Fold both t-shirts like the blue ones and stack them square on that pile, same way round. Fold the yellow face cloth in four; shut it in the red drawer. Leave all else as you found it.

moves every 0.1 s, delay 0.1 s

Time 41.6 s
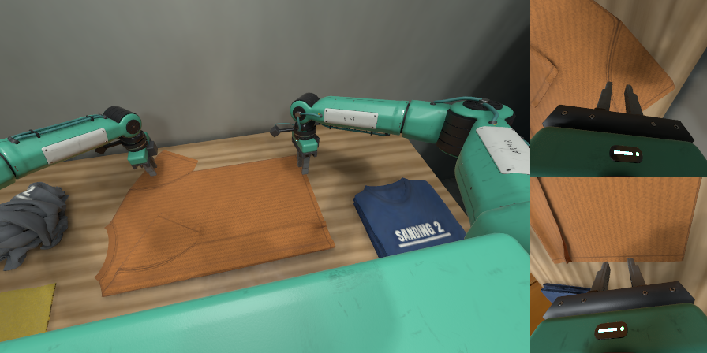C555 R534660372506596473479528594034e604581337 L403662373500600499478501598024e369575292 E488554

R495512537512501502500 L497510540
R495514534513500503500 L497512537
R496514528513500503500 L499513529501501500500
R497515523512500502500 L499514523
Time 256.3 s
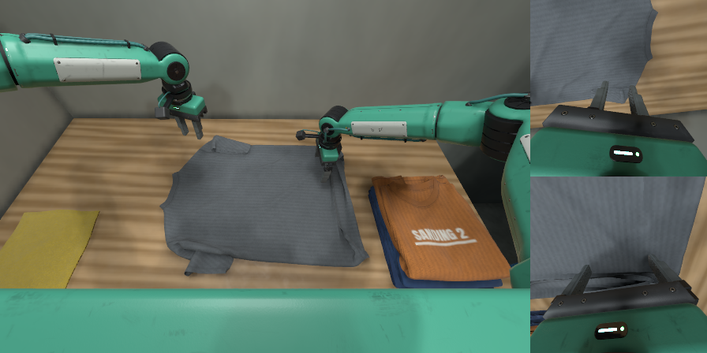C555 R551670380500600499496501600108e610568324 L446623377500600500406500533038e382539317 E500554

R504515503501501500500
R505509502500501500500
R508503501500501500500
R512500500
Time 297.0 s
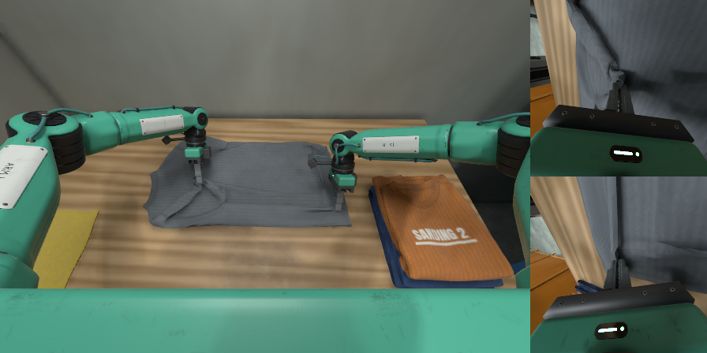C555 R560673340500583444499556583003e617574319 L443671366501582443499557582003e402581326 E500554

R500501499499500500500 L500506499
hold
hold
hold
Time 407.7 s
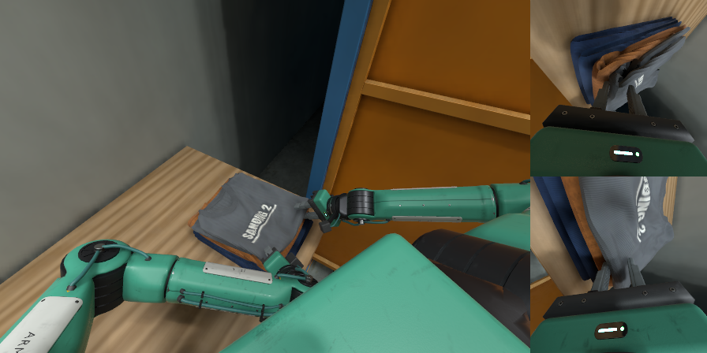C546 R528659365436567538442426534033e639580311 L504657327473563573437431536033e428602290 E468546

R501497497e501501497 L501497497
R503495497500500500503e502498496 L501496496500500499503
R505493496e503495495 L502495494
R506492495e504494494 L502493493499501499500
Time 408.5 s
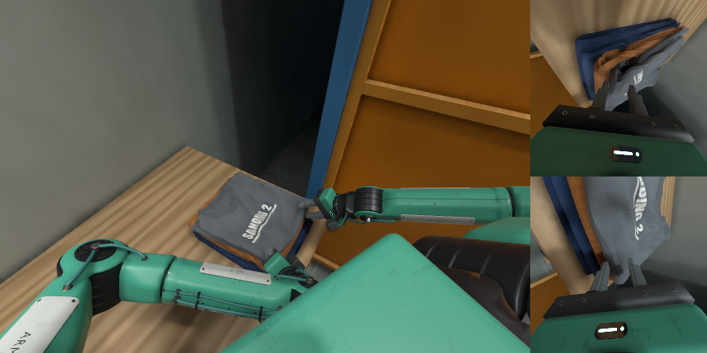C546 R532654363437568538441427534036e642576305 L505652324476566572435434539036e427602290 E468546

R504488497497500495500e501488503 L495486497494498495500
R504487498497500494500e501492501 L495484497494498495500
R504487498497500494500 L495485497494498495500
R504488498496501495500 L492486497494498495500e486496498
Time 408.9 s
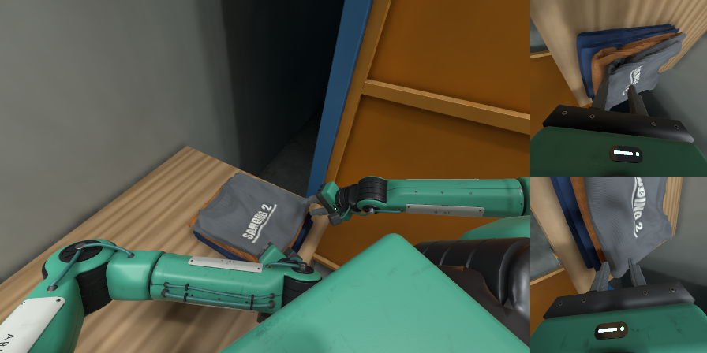C546 R534649362443574534436433537036e643572305 L504646323480574565429444542036e422601289 E468546

R504488498496500494500e500498501 L488487496493498495500e483496497
R504488498496500493500e499500502 L484487495492498495500e480497495
R504489499496500493500e497500505 L479487494491498495500
R503489498496499492500e497500507 L473486493491498496500
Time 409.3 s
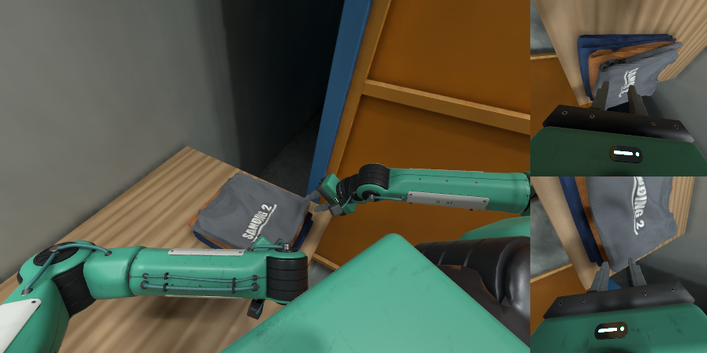C546 R536644362450582529430442542036e643572305 L498641322484582555424455546036e412600286 E468546

R503488498496499492500 L469487492491498496500
R504489499496500493500 L466488491491498496500
R504489499496500493500e496496510 L462488490491498496500
R503489499495500493500e495497512 L460489490491498496500
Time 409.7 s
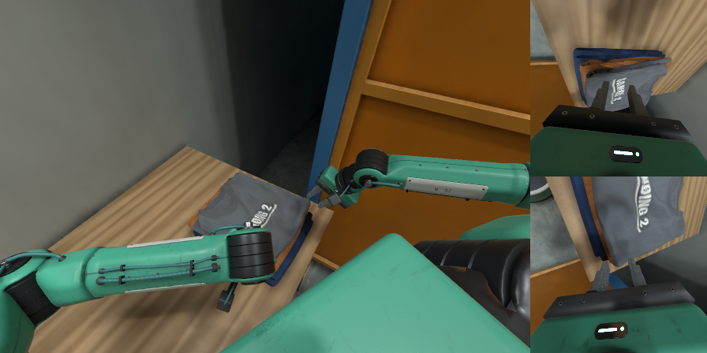C546 R538640362460588524424453544036e642571309 L484635318488590542420467549036e397599279 E468546

R503490499495500492500e495494514 L459490489491498496500
R503491499496499492500e494492515 L459492488491498496500
R503491499496499493500e493490515 L460494487492498496500
R503492498496500493500e493489515 L460496485492498496500
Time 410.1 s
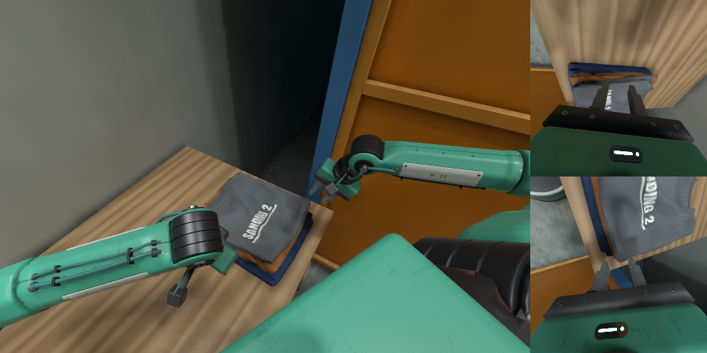C546 R540636362470594517418465546036e639568314 L466631313494595529416479550036e381597268 E468546

R502492498496500493500e493487516 L461498484492498497500
R502492499497500494500e492488515 L462499483493498498500
R502493499497499495500e493488513 L462499482495499499500
R502494498497499495500e493487512 L462500481496499500500
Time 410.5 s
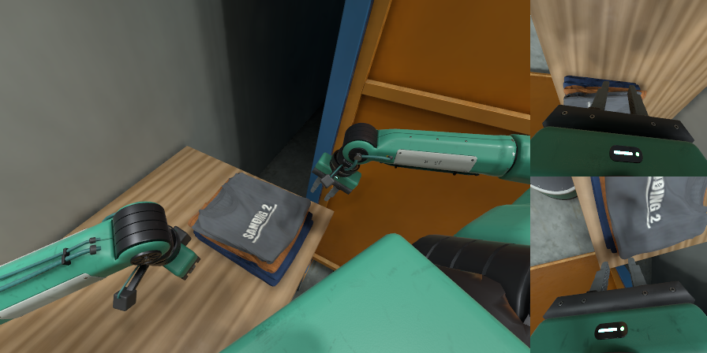C546 R541633362478597513416475548036e637565318 L451631308498598519414488550036e371595257 E468546

R502493498497499494500e492486514 L460500479495498500500
R501493499497499495500e492485514 L460500477495498499500
R501494499498499495500 L458500475495499499500
R501494498498499495500 L458500474495499500500
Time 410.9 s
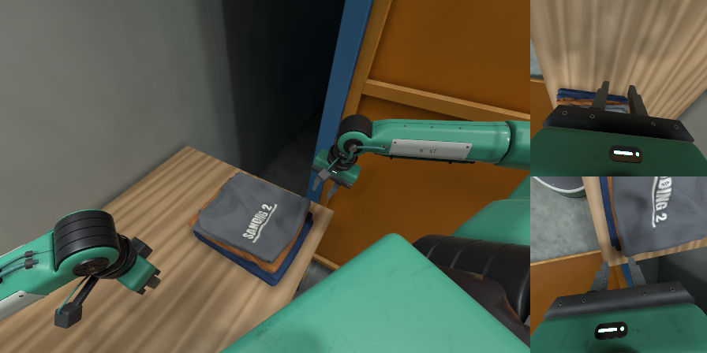C546 R542631362487599507413485547036e634559324 L432631297499599512413493549036e357591234 E468546

R501495499497500495500 L457500473495499500500
R501495499497500495500 L457500473496499500500
R501496499498499495500 L459500473496499500500
R500496499498499496500 L463499475496498499500
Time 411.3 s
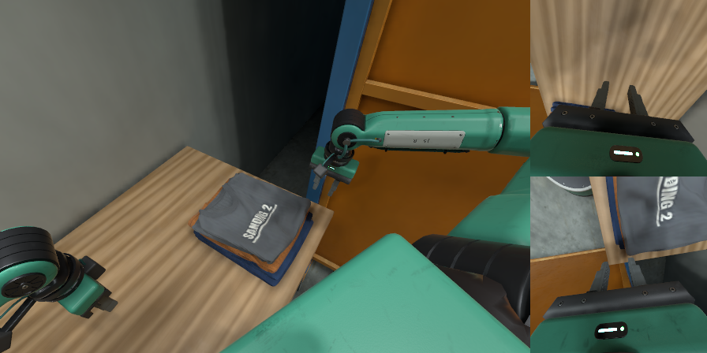C546 R542629362495600503412494547036e631554329 L413631286499600505412497548036e350586213 E468546

R501497499498500496500 L471499480497499499500
R501498499498500497500 L478500485498499500500
L486500490498499501500
R501499499e496493503 L492499493
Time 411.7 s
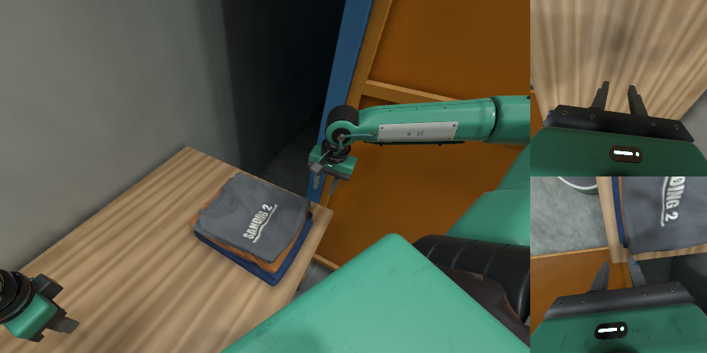C546 R543628362499600500412499547036e629551332 L402631279501600501411500546036e349582202 E468546

Re497494502
hold
hold
hold
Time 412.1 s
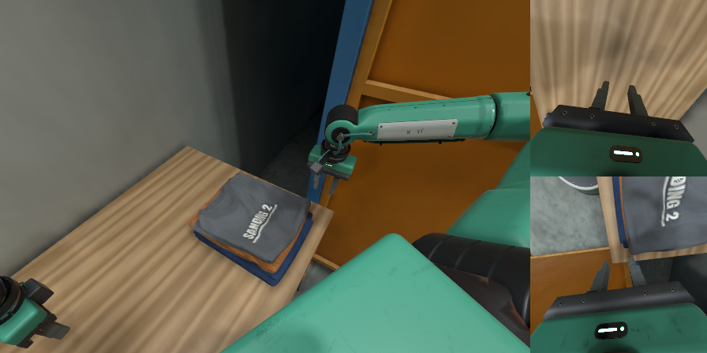C546 R543628362499600500412499547036e628550332 L400631277500600500411500546036e348581200 E468546

B500500501
L500500499 B500501505
B501503511
B502505517
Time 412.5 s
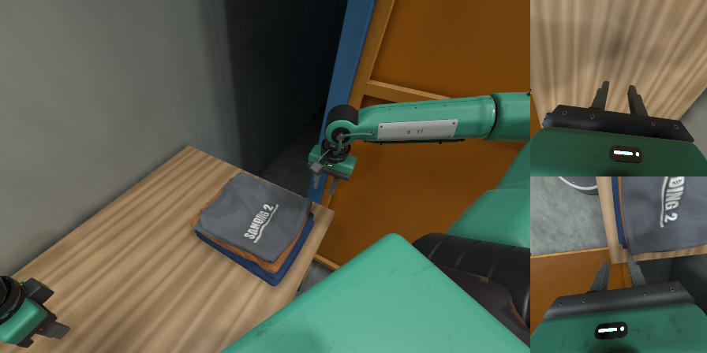C546 R543628362499600500412499547036e629550331 L400631277500600500411500546036e348581201 E468546

R498498498500500499500 B502506523
B502508530
B502509536
B503511541
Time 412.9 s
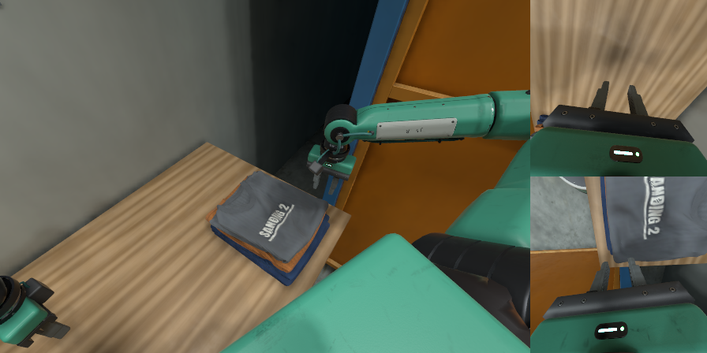C546 R543628362500600500412500547036e628549332 L400631277500600500411500546036e348581200 E468546

B504512547
B504514552
B503515558
B504516562
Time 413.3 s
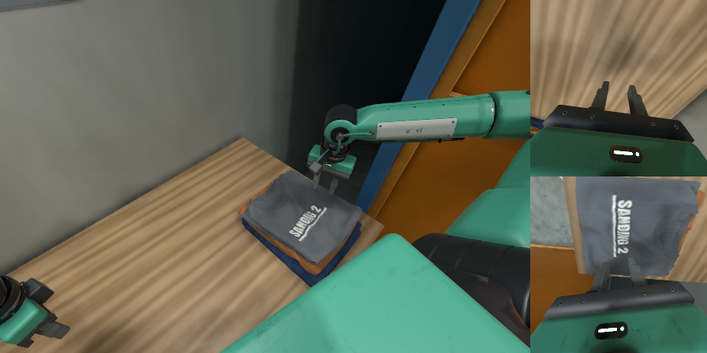C546 R542628362500600500412500547036e631549329 L400631277500600500411500546036e349581203 E468546

B504517566
B505519570
R500499499 B505519572
B505520576
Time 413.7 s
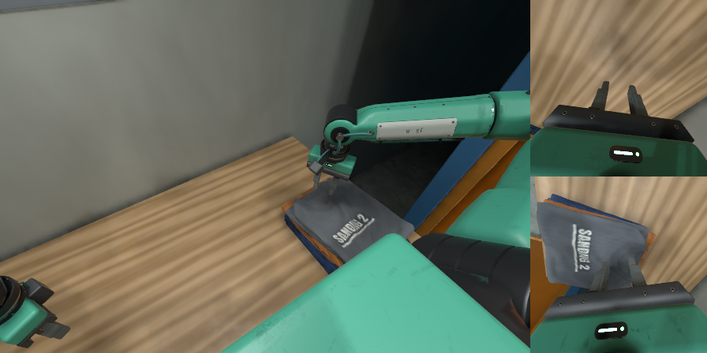C546 R543628362500600500412500547036e628549332 L400631277500600500411500546036e348581200 E468546

B505521579
B505522581
B504522582
B505522583
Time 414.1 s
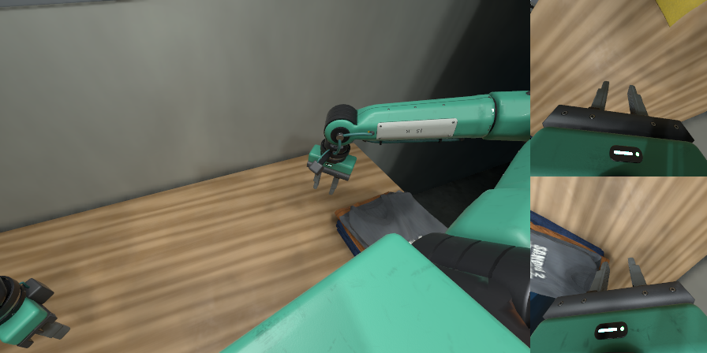C546 R543628362500600500412500547036e628549331 L400631277500600500411500546036e349581200 E468546

B505522583
B505522583
B505522583
B505521583
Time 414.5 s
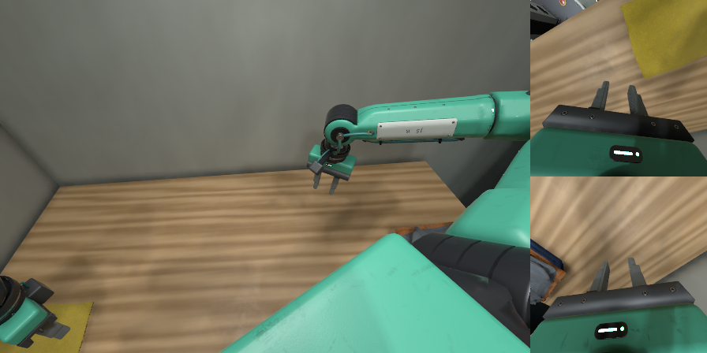C546 R543628362500600500412500547036e628549332 L400631277500600500411500546036e348581200 E468546

B505521580
B505521577
B505520576
B504519573
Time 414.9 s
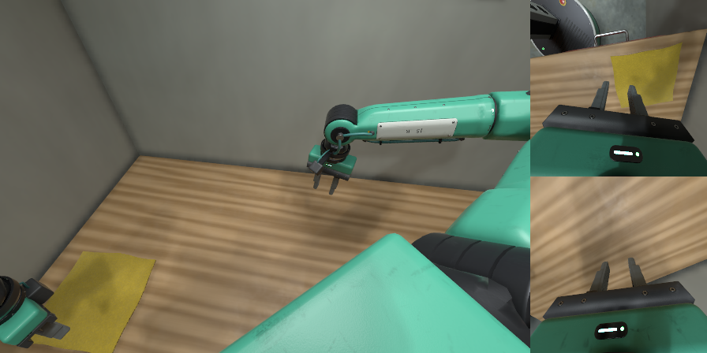C546 R543628362500600500412500547036e628549332 L400631277500600500411500546036e349581200 E468546

B504518570
B504517565
B504516562
B504515556
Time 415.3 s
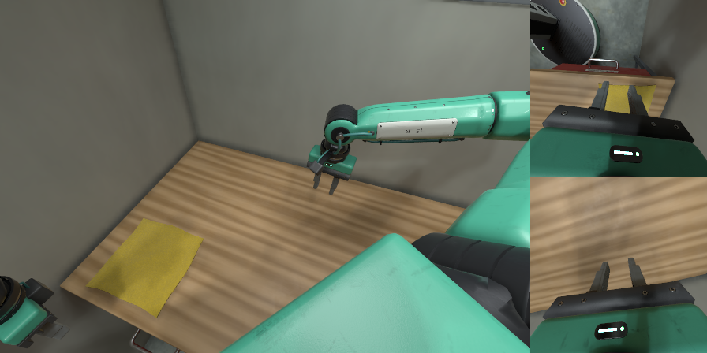C546 R543628362500600500412500547036e628549332 L400631277500600500411500546036e349581200 E468546

B504513551
B503512546
B503511540
B503509534
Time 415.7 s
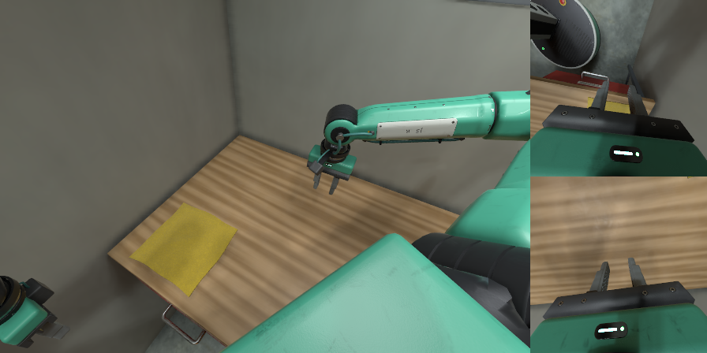C546 R543628362500600500412500547036e631549330 L400631277500600500411500546036e349581202 E468546

B502507529
B501506523
B501505516
B501503510
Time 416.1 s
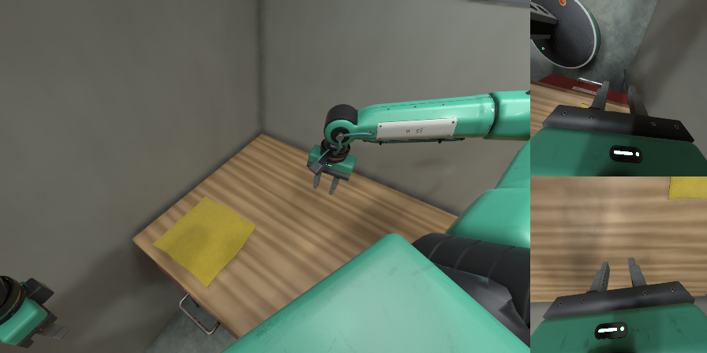C546 R543628362500600500412500547036e628549332 L400631277500600500411500546036e349581200 E468546

hold
hold
hold
hold
